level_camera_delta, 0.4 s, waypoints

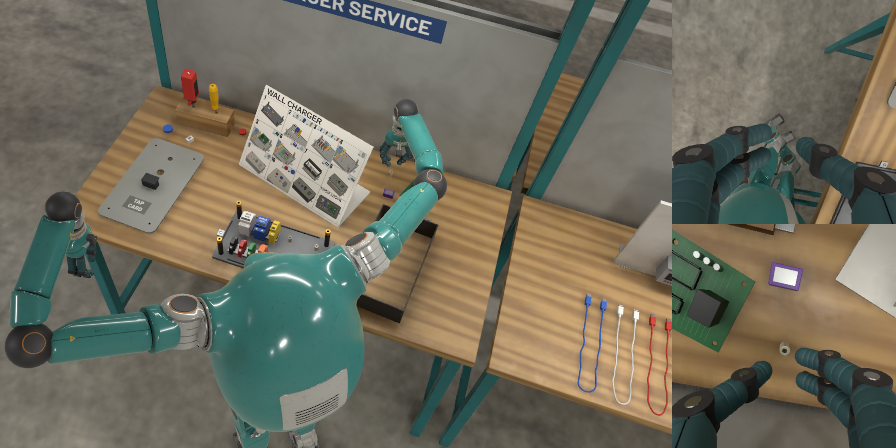R 328 1653 1447, -1 100 0, -100 0 6, 19, tips 0 -19 146, 12 18 146, -12 18 146. L -502 1422 855, 0 100 1, 14 -1 99, 21, tips 0 19 146, 12 -19 146, -12 -18 147. Base. Camera 1737, 6 81 58, 100 -8 0

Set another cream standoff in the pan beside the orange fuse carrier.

R504566506501499500501t500500499i500500500m500500500 L500500500500500500499t500500501i500500500m500500500 B500500500
